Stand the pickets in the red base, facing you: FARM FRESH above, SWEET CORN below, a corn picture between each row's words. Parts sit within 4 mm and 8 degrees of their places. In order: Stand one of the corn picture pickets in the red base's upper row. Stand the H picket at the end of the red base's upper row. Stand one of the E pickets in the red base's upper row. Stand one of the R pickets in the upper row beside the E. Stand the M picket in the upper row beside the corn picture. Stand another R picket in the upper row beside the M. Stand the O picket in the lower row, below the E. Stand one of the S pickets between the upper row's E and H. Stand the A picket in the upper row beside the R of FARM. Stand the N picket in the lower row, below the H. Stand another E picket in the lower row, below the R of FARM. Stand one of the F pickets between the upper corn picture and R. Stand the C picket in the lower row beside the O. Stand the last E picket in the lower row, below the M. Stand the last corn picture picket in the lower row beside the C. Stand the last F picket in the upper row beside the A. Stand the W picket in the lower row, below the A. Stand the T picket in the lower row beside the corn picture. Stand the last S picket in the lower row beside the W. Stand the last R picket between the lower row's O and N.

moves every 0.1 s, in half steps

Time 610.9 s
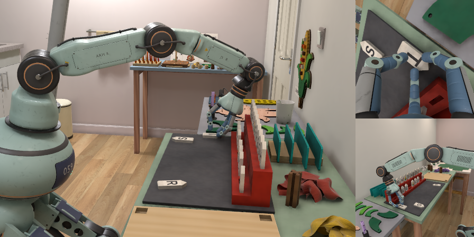C516 R536610597456590504589544492028t500479646i520511646m480511646e484527570

Ri502501501m499501501
Rt500499500i499500500m501500500
Rt500503499i494497498m506497498
Rt500506497i490495496m510495496
R500500500
R502500499
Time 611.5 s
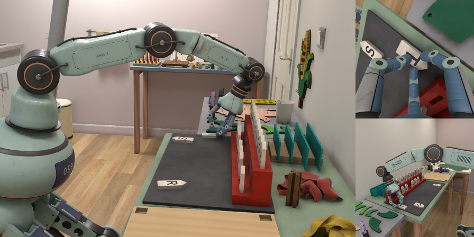C516 R536610597456590504589544492022t500486644i520508647m481508646e484527570

Rt500501500
hold
hold
hold
R499486498
R497472495499498498500
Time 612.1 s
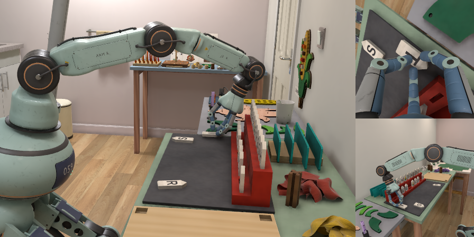C516 R536608596456590504589544492021t500487644i520508647m481508646e484527570

R496460477501498490500
R495454456501500478500
R498456434502500461500
R499462421504498449500
R496466412502498441500
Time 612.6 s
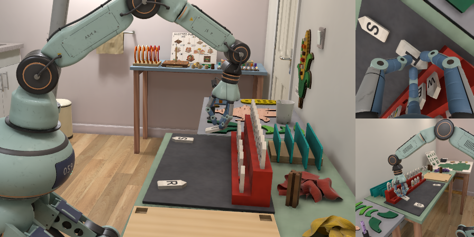C516 R537598581488599506599513494021t500487644i520508646m481508646e473498561

R494472408502500438500
R492480414502500438500
R495486417501502436500
R498498431498502438500
R502506445497504441500
